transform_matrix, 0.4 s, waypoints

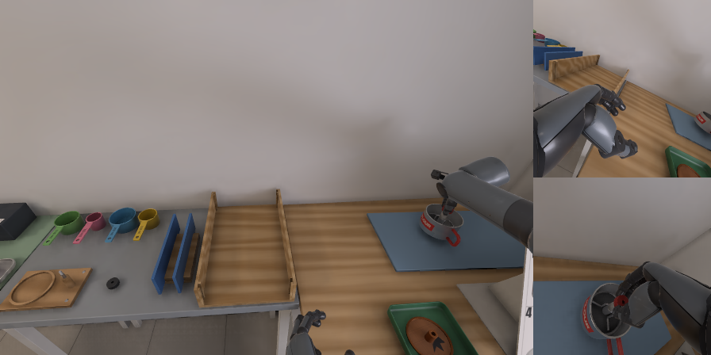R 763 -496 121, 0 0 -100, 84 -54 0, 17, tips 16 30 123, 25 62 124, 6 65 124, -13 42 56. L 358 -98 113, 57 -65 -50, -75 -66 1, 62, tips 17 -8 123, 27 -86 125, 6 -86 124, -13 -40 67. Base. Camera 139 9 651, 81 8 -59, 10 -99 0
right matrix: 0.538 0.843 0.000 0.763 0.843 -0.538 0.005 -0.496 0.004 -0.002 -1.000 0.121; gripper: 0.017; thumb: 0.016 0.030 0.123; index: 0.025 0.062 0.124; middle: 0.006 0.065 0.124; ring: -0.013 0.042 0.056
left matrix: 0.339 -0.747 0.572 0.358 -0.371 -0.664 -0.649 -0.098 0.865 0.008 -0.502 0.113; gripper: 0.062; thumb: 0.017 -0.008 0.123; index: 0.027 -0.086 0.125; middle: 0.006 -0.086 0.124; ring: -0.013 -0.040 0.067
base: 0.000 0.000 0.000

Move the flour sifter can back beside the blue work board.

right matrix: 0.541 0.841 0.004 0.763 0.841 -0.541 0.000 -0.496 0.003 0.003 -1.000 0.115; gripper: 0.002; thumb: 0.022 0.067 0.105; index: 0.023 0.043 0.116; middle: 0.006 0.047 0.115
left matrix: 0.338 -0.748 0.572 0.357 -0.370 -0.664 -0.650 -0.098 0.865 0.008 -0.501 0.114; index: 0.028 -0.086 0.125
